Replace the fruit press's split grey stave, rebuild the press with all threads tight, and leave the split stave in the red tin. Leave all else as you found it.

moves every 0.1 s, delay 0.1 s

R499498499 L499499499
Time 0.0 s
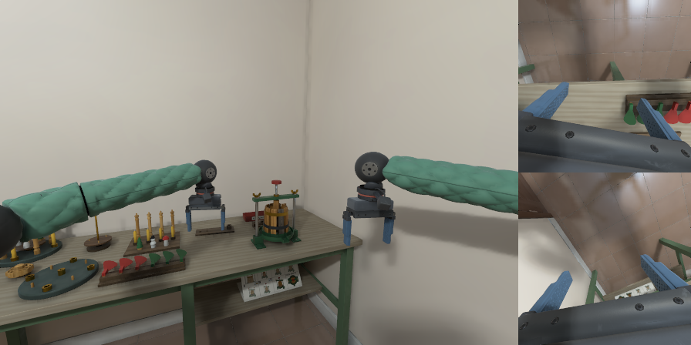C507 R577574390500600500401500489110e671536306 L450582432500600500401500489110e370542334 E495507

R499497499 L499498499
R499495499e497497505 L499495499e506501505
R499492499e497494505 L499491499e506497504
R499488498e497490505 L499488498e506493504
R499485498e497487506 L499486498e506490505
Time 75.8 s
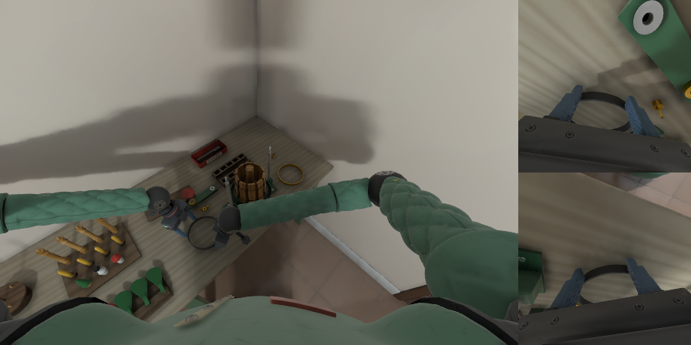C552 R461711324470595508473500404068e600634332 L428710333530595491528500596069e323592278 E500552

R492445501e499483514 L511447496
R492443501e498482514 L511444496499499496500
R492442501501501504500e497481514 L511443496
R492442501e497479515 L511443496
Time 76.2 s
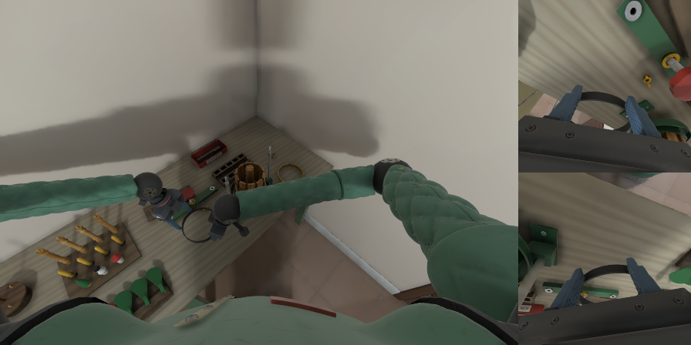C552 R461689324470595509473500404068e601626338 L427688333530595491528500596070e318583274 E500552

R492443501e496480514 L511444497499499496500
R493443501501501504500e496480513 L512444497
R495442503e497478514 L513443498499499495500
R497444505e500477513 L516446501
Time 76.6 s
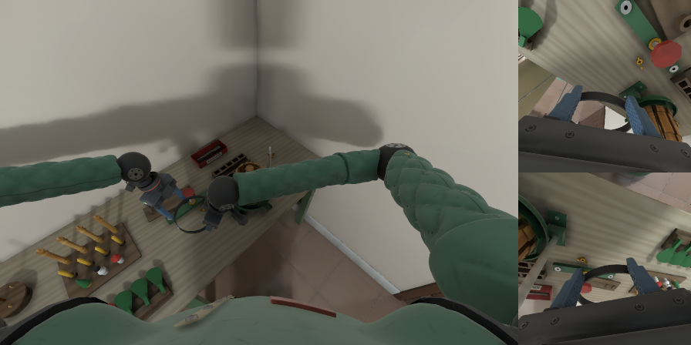C552 R461666324469595509472501404069e601616345 L428665334530595491529500596070e315574269 E500552

R503447511501501504500e507475510 L522448506499499496500
R510449517e516473507 L528450512
R517458524501501505500e525475502 L535459519498499496500
R523464530 L541466525
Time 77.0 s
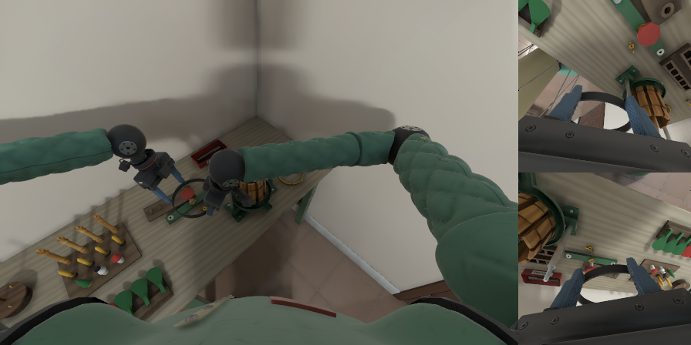C552 R467645329469595510472501404069e605604350 L433645339531595491530500596070e315569272 E500552

R528474534 L546475529499499496500e522504550
R530482536 L548483531
R531489537501502504500 L549489533499500495500
R531494537 L549494533
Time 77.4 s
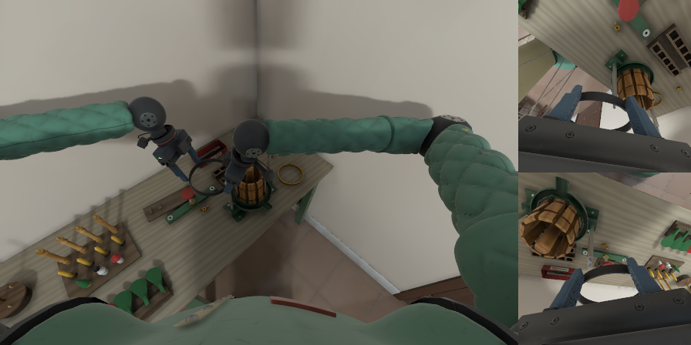C552 R480636343468594510471501404070e621594346 L447636353531594489530501595071e322569290 E500552

R531500538501501504500 L549500533
R531504537 L549505532
R530513536501501504500 L548513531e538516544
R527522532 L545522528e536517538
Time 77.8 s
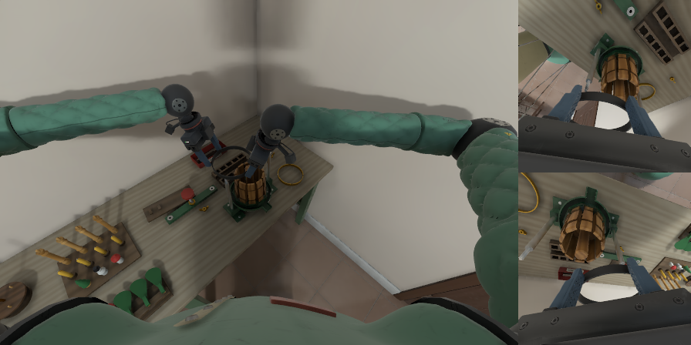C552 R496637358468594510471500404070e637589338 L463637369532594488531501595071e335573309 E500552

R519533525 L537532521
R512541518e508518487 L529541514
R502541509e500520492 L520542505500500496500
R496537504e496521494 L514539499
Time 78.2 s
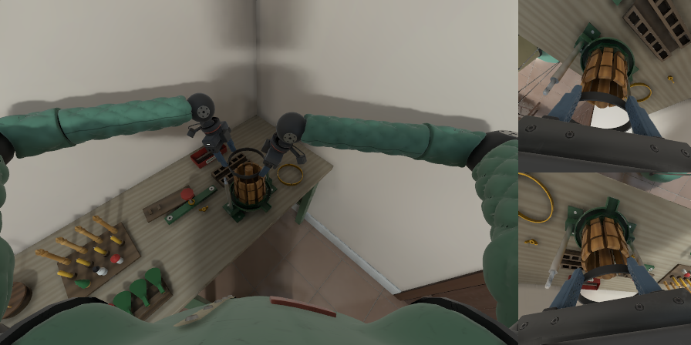C552 R505652368467594510471500404070e644592330 L472652378532594488531501595071e345580321 E500552

R492528501502501503500e493519497 L510529496
R492519500e494514499 L509520495
R492509500 L510510495
L510503495500499497500
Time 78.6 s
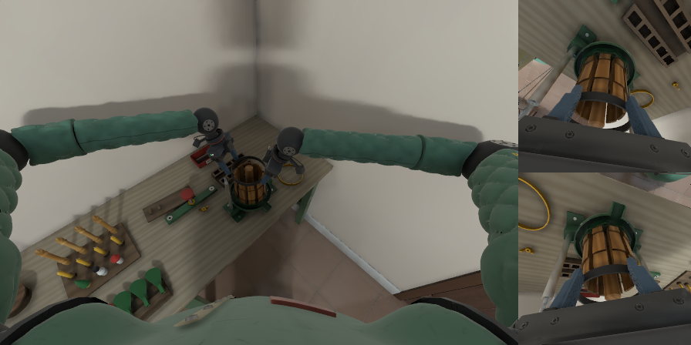C552 R506664368467594511470500405070e645598328 L473664379533594488531501595071e349586321 E500552

L510498496
hold
R493498501
R493500501500501503500 L510501496
R493504501 L511506496499499496500
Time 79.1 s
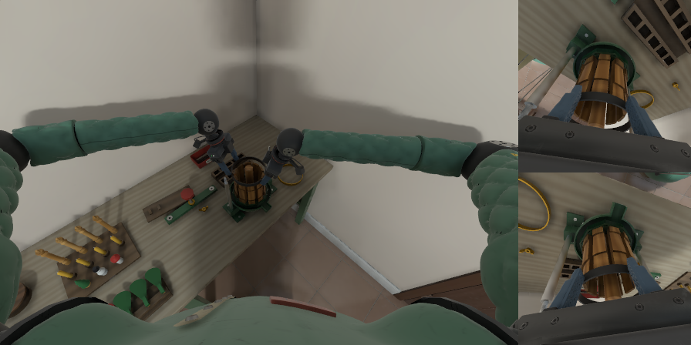C552 R506665368467594511470501405070e645598328 L473664379533594489531500595071e349587321 E500552

R493507500500501501500 L510511495499499495500
R492510500500501500500 L510515495498499493500
R490511501499501499500 L508517496498499492500
R489511502499501499500 L507516497498499493500
